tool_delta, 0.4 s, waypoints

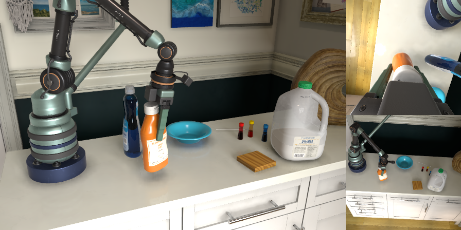R -52 370 836, -17 99 3, -45 -10 89, 57. Camera 522, 0 36 93, 100 0 0

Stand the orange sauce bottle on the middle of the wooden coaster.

R436486479508495429495
